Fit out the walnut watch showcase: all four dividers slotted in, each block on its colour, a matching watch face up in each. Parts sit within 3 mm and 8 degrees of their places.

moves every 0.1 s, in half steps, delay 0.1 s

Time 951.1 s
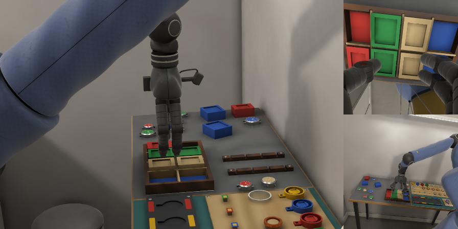C518 R494616561499600501513501401066t500455676i515543678m485543678e524490462

R554496600502480498500e489504577
R554498600502480498500e483504580
R552496601502480498500e482508584
R552498603502480498500e481512587
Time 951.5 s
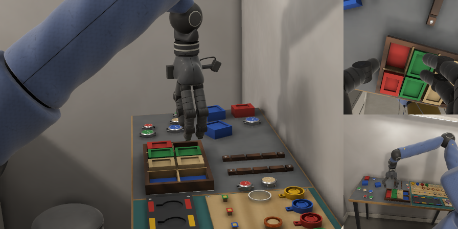C518 R507615583499600500528500404069t500453676i515545678m485545678e521491480

R554500602502480498500e477514589
R554502598502482498500
R546508587502484498500
R537516573502486498500
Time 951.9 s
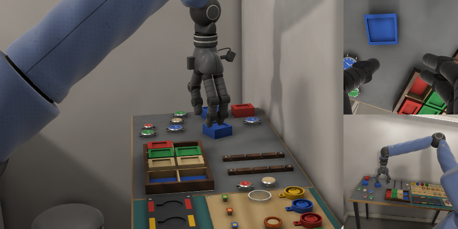C518 R519616605499600499542500409069t500453676i515545678m485545678e516494500

R525520548501490496500
R513520526502494498500
R504512510
hold
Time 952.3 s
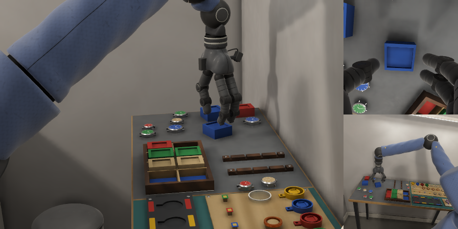C518 R525620617499600499549500413069t500453676i515545678m485545678e513498511

hold
hold
R498510500
R498522500
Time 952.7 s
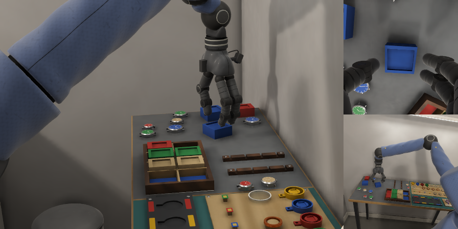C518 R525621617500600500549500413069t500453676i515545678m485545678e514499511

R498526500
R496520501t500504500i500496500m500496500
R496514501t500505500i500495500m500495500
R496508501m500495500
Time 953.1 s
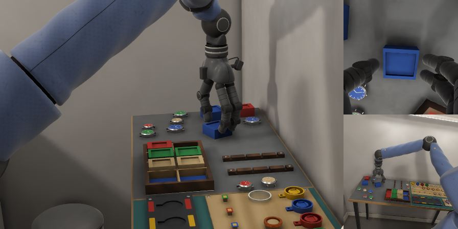C518 R525626617500600500549500413068t500454676i515545678m485544678e515501512

Rt500505500i500495500m500495500
Rt500504500i500495500m500495500
Rt500504500i500495500m500495500
Rt500502500i500499500m500498500
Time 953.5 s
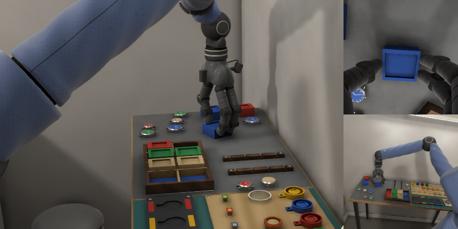C518 R525628617500600500549500413057t500459676i515539678m485538678e516502512

R498494500t500507499i500496499m500495499
R498478500t500512498i500493499m500492498
R497456496500502498500i500492499m500491498
R492434475500518498500t500513497i500490498m500490498
R485426448500538498500e505464444
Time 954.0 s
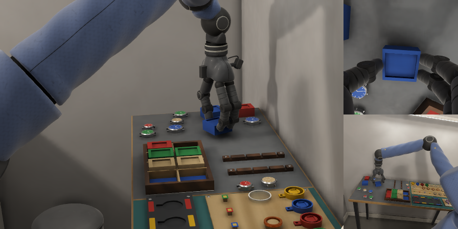C518 R525623617500600500549500413056t500460676i515538678m485538678e515500511

R480446418500558498500e521476423
R474472399498574498500e538494412
R471492391498582500500e543508409
R471496391498582498500
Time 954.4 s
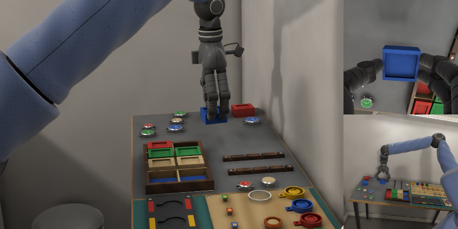C518 R521612600502600500509500400055t500461676i515538678m485538678e519494494

R471498389498582498500
R471498389498582498500
R471500389498582498500e527512412
R469500390498582498500e519510413
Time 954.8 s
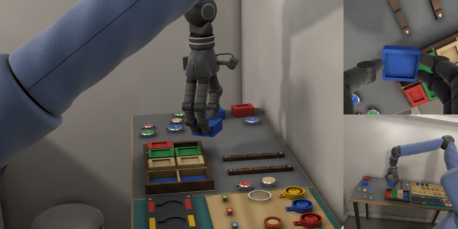C518 R516612576503600499449501414055t500461676i515538678m485538678e527496472

R469500390498584498500e517514412
R471502391499582496500e513512412
R475510403499572496500e495490426
R478516419498562498500e492490441
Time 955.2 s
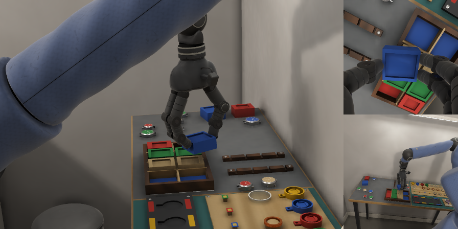C518 R510612552505600498408504460055t500461676i515538678m485538678e530498452

R483520446498542500500e504508463
R491522471498522500500e511516482
R496516489e509512494
R497504496498502500500e504506497
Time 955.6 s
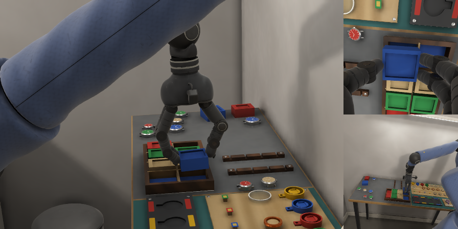C518 R507617539505600497400505492055t500461676i515538678m485538678e530498443

hold
R496496501
hold
hold
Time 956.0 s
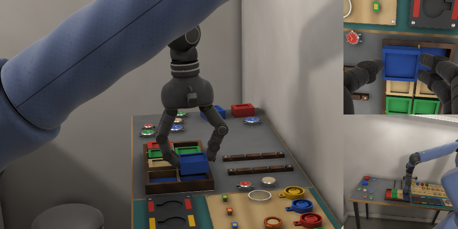C518 R506618539505600496400505493055t500461676i515538678m485538678e530498443

R498500500
R498504500
R498508500
R498508500502500498500
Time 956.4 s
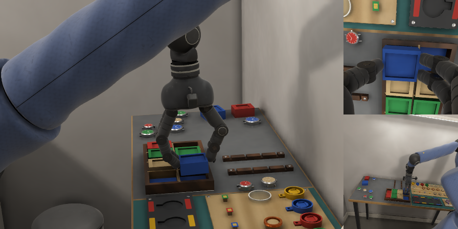C518 R506619539505600496400505493055t500461676i515538678m485538678e530498443

R496508501
R496506503
R494504503
R494502503
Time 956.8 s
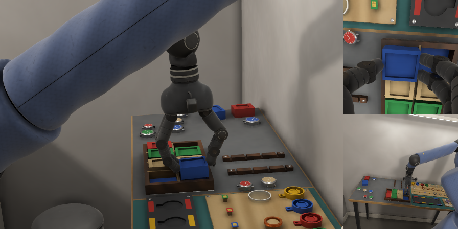C518 R506621539506600497400506493055t500461676i515538678m485538678e531499444

R496504501502500502500
R498508498503500504500
R500508498503500504500
R498506500t500508499i500494499m500493499
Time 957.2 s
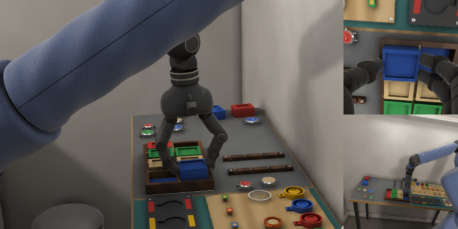C518 R506623539504600497400504493055t500461676i515538678m485538678e532501443

R498506500502500502500t500502500i500499500m500498500
R498506500t500499500i500501500m500501500
Rt500498500i500502500m500503500
Rt500497500i500503500m500503500
